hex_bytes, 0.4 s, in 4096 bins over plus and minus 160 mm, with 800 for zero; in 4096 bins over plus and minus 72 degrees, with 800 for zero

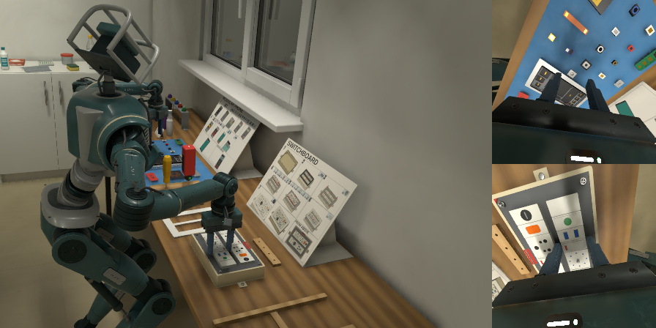R -14 754 1149, 0 100 0, -91 0 -42, 48. L -353 697 1955, 0 100 0, 65 0 76, 48. Base. Camera 814, 3 38 92, 100 -9 0

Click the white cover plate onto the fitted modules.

7EF7FB7468008007CF90A80080080080080080090A800800800
